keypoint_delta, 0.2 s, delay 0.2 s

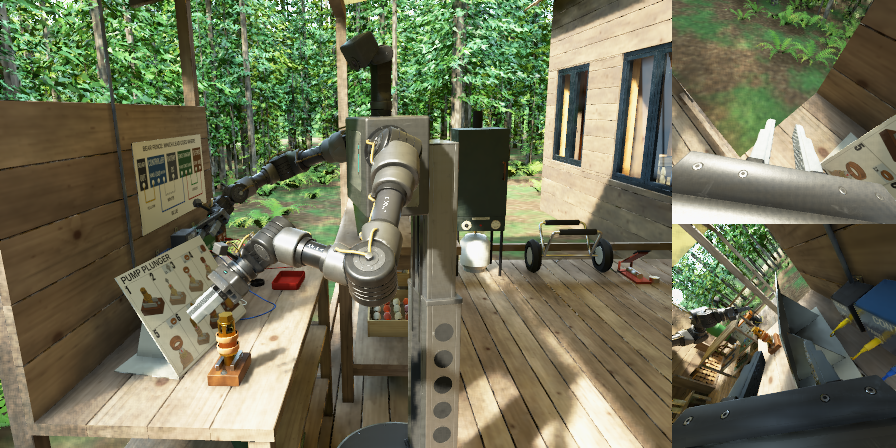R -452 393 1570, -6 30 -95, -85 49 20, 55. L -320 419 980, -70 58 -42, -52 0 86, 25. Base. Camera 1471, -1 23 97, 100 3 0

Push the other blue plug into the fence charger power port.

R579484542494488498479458492 L500500500 B500500500
